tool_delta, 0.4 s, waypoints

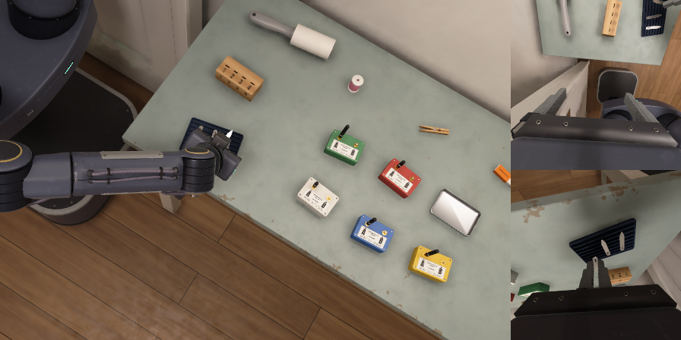R 35 1091 388, 23 82 52, -83 -12 55, 8. L -68 870 700, 0 100 0, -52 0 -85, 110. Camera 1147, 10 95 29, 100 -10 0

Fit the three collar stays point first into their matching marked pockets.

R464537488499491569492 L500500500500500500500
